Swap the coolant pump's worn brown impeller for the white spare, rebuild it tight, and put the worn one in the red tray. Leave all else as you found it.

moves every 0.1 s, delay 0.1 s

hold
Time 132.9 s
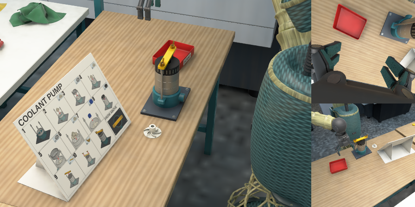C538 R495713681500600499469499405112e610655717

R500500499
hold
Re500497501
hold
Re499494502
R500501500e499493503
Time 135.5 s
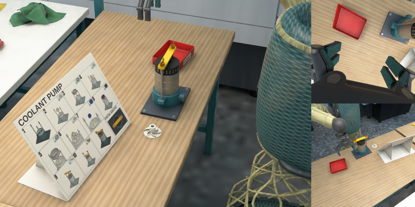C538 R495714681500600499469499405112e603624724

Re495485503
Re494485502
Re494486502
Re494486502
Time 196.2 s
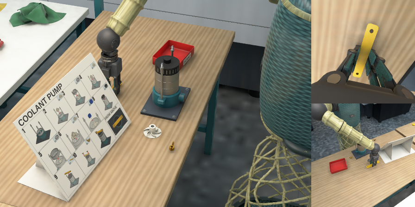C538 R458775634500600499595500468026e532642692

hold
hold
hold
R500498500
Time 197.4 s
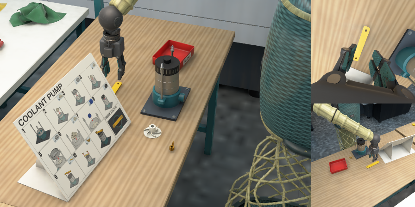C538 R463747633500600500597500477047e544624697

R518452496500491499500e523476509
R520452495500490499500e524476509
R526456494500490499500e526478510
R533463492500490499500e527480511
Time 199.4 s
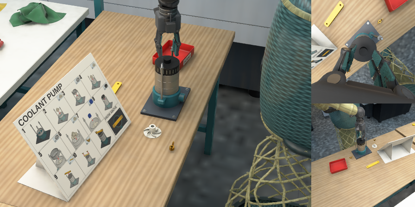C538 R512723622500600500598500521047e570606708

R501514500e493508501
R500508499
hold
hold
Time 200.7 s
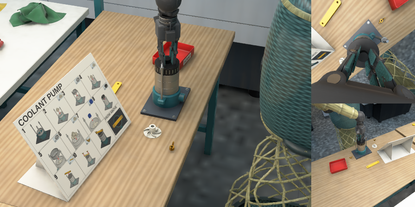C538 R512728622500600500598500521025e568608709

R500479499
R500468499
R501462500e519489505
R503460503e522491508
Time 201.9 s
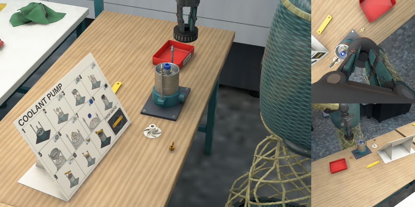C538 R533707649500600499598500521025e611612733

R522534527e524528521
R513545517e504524514
R506551507e488519508
R503553502e479516503
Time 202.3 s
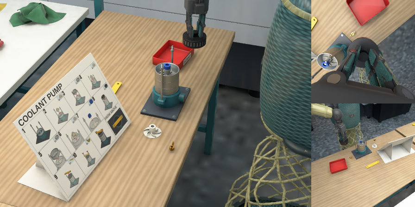C538 R539725657501600500598500521025e615623739

R501553500e475517502
R501552500e474517502
R500552500e472520501
R500549500e473521500
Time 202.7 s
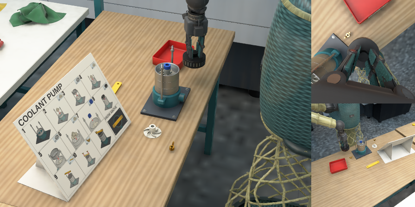C538 R540749657501600500598499521025e603631740

R500544499e475520500
R501532499e482516499
R501520499e489511499
R501513500e493508499
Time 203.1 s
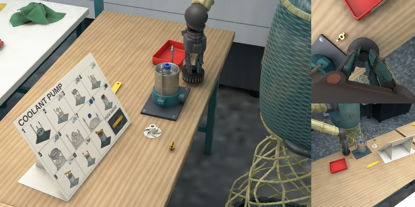C538 R540763657501600500598499520025e595638740

R500510500e494506499
Re497503500
R500502499
hold
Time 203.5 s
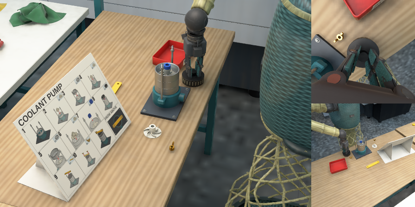C538 R540766657500600500598500521025e593639740

hold
R500502500500500500522
hold
hold
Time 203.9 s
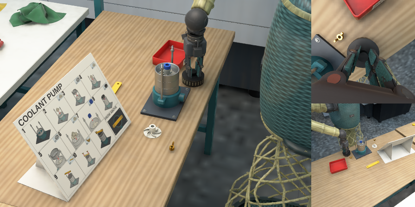C538 R540766657500600500598500521041e593639740

hold
R500497499
R500488499
R500476500500500500492
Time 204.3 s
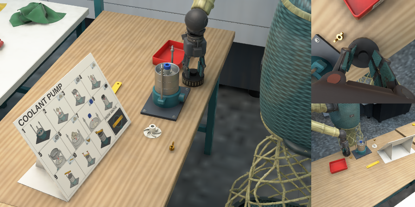C538 R540764657500600500598500521047e594638740

R500462500e522483501
R499452499e527481501
R499449498e527479499
R499448498e526479498
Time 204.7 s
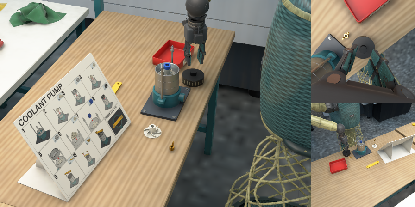C538 R540745657500600500598500521039e605630740

R498448498e524480497
R496448495e518480495
R490453487e502477489
R482460478e484472482
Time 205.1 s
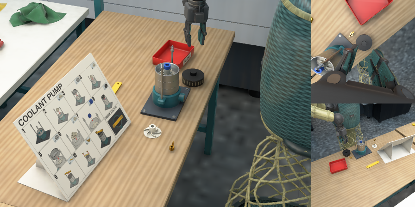C538 R538723655500600500598500521039e613621737

R474473468e466471475
R469485461e453474470
R467494458e447480467
R467499459e448484467
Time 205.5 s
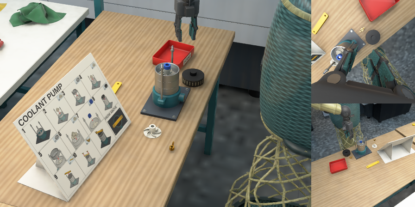C538 R526715639501600500598499521039e594609725

R468501460e451489467
R470503462e456493469
R478511471e464500476
R486521483e473505485
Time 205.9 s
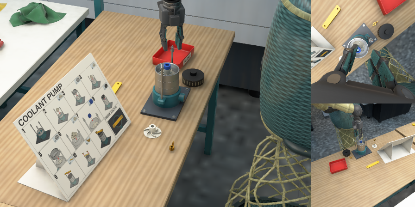C538 R513717624501600500598499521039e575606712

R494524493e481508493
R499521498e488508498
R500512499e494506500
R500504499
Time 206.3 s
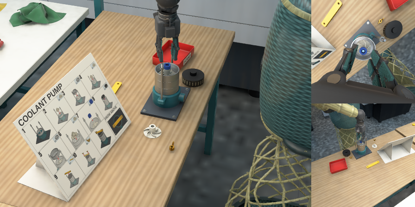C538 R512726622501600500598499521039e569609710

hold
hold
R501509500
R501518500
R500520500
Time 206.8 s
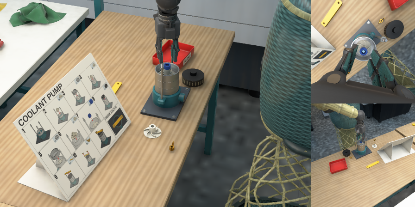C538 R512728622501600500598499521039e567610709

R500516500e492507499
R500511500e495506500
R500506500500500501500e497503500
R500502500e499501500
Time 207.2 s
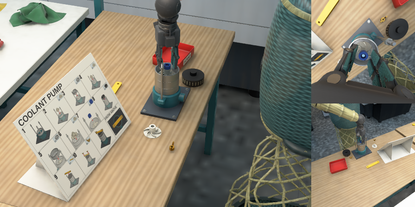C538 R512735622501600500598499521039e565612709

Re500500500
hold
R500500500500500500461
hold
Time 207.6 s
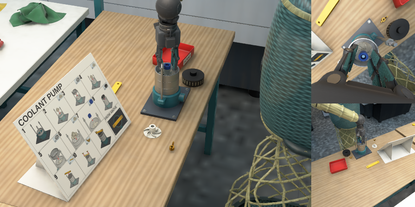C538 R512735622500600500598500521039e565612709

hold
hold
hold
hold
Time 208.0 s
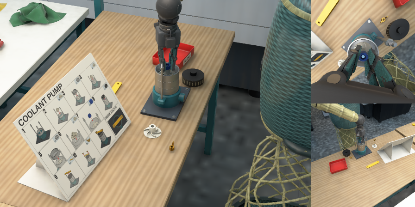C538 R512735622500600500598500521021e565612709

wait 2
R500494499
R500487499
R500478499
R500472500e514491503
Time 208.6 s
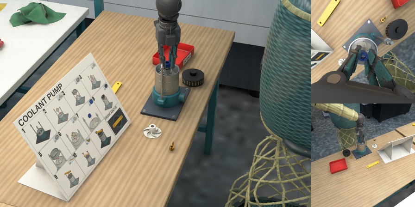C538 R512730622500600500598500521021e567609709

R499466502e517490505
R498464506e520490507
R494472518e521497512
R491485531e521506518
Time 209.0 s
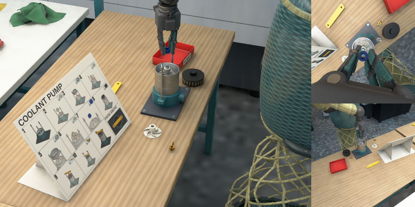C538 R511716626500600500598500521021e576606713

R487495543e522512523
R484500549e521515523
R484504550e519516522
R485509549e516517519
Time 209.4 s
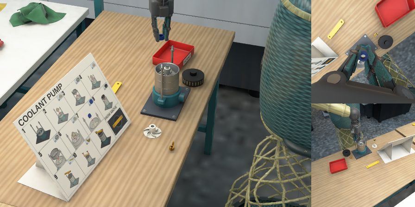C538 R504715646500600499598500521021e586613723

R487520543e508519515
R489533535e500521512
R492544522e490520507
R496552511501500500500e483520503
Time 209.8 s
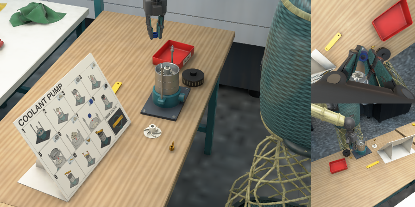C538 R500728662500600499598500521021e587621729

R499554503e480521501
R500554501e479521499
R500554500e478524499
R500554500e478525499
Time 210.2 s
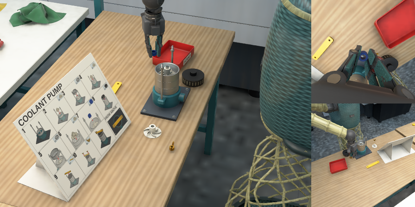C538 R499751663501600500598499521021e577631729

R500551500e480522498
R501545499e481522497
R501533498e486517498
R501521499e491510498
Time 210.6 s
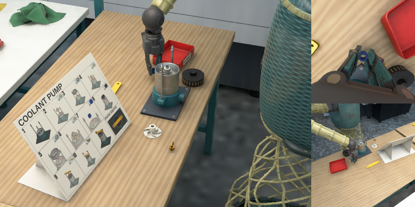C538 R499770663501600500598499521021e570640728

R500514499e494506498
R500510499e496506499
R500505499e498504500
hold
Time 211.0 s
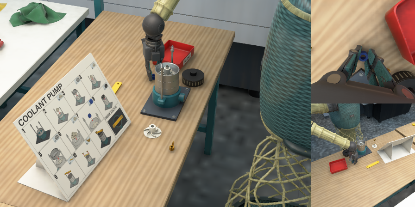C538 R499775663500600500598500521021e568642728

hold
hold
R500502500500500500518
hold
hold
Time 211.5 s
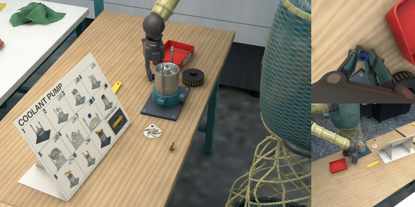C538 R499775663500600500598500521039e568642728

R500500499
R500494499
R500483499
R500469499e512484502
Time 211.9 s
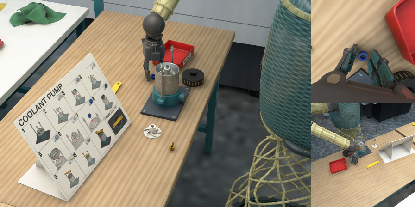C538 R499772663500600500598500521039e569640728

R500457499e518479503
R500450499500500500492e520477502
R500448498e521477502
R500447498e520476500
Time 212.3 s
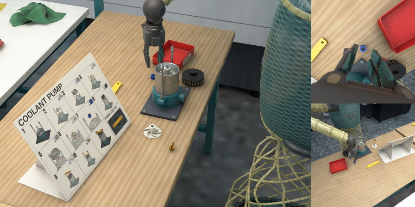C538 R499751663499600500598501521031e578631729

R500448498e520478500
R501448496e518480499
R502449494e516480497
R504452486e512479494
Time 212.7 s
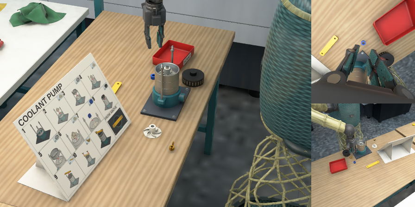C538 R500729662499600500598501521031e586621729

R507459474e504479489
R510470462e495479485
R513484454e487481481
R515494450e481483479
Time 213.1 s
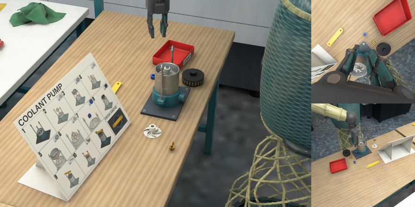C538 R504716647499600500598501521031e585612723

R516499450e478485477
R515501453e478487477
R513504458e479490478
R509513468e479497482
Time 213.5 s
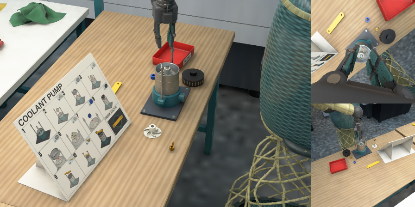C538 R511716627500600501598500521031e576606713

R505527483e479506489
R502532494e482511495
R501527500e487511499
R501518500e491508500
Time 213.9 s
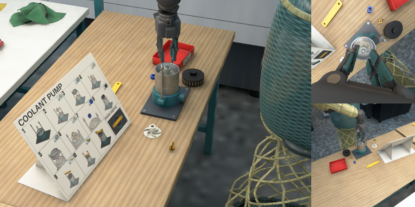C538 R512728622500600500598500521031e568609709

hold
hold
hold
R500509500
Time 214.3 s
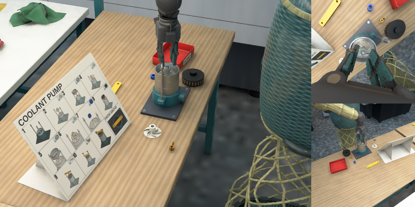C538 R512730622500600500598500521031e567610709

R499518500
R499520500
R499516500
R501511500e494507500
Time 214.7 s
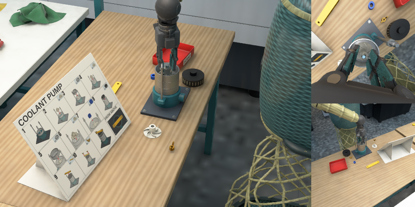C538 R512737622500600500598500521031e563612708

R501506500
hold
hold
R500500499500500500469
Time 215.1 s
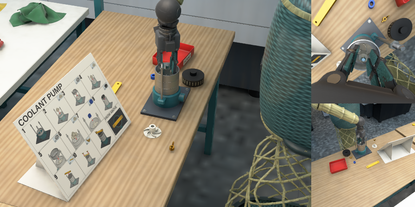C538 R512739623500600500598500521031e563614708

hold
hold
hold
hold
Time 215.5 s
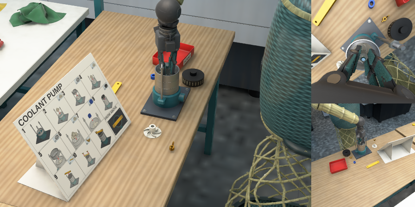C538 R512739622500600500598500521020e562614708

hold
R500490499
R500479499
R500468499e517487504
R500461499e520487505
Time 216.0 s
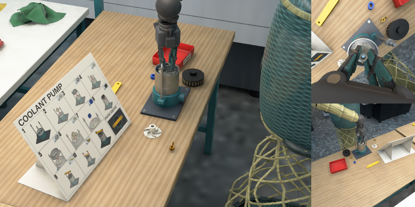C538 R512731622500600500598500521020e567610709

R499457500e521485504
R497458500e519485502
R488466499e509490498
R476477498e497496494
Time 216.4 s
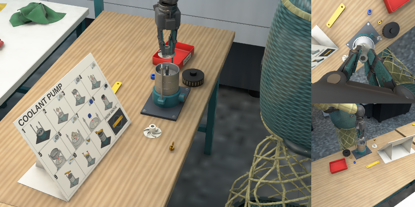C538 R510714622500600500598500521020e574604710

R461490498e483503489
R451499498e474508486
R448504498e470510484
R449509498e469513483
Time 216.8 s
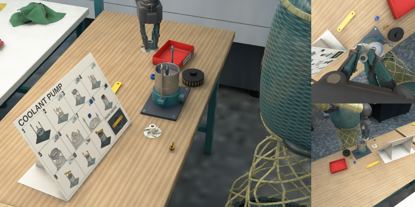C538 R491712622501600500598499521020e564607704

R456521498e469517485
R466535498e470521487
R479546499e474522491
R491551500e478523494
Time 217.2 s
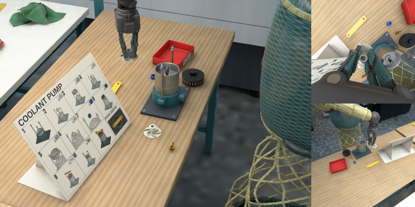C538 R475725621501600500598499521020e551616699

R498553500e480524496
R500554500e481524496
R501555500e481525495
R501553500e482526495
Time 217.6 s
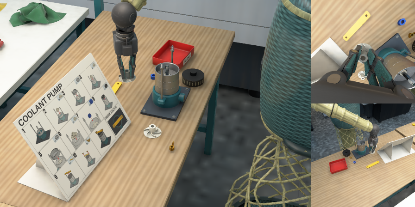C538 R475748621501600500598499521020e542626697

R501549500e483527495
R501544500e485523494
R501532500e489516495
R501520500e493512497
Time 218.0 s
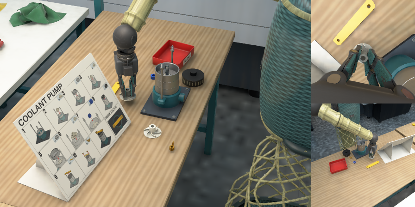C538 R475767621501600499598499521020e536636694

R501513500e496508499
R501510500e496506497
Re498503499
R500501499
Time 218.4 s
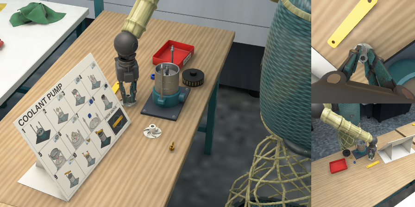C538 R475772621500600500598500521020e535639694

hold
hold
R500501500
R500502500
hold
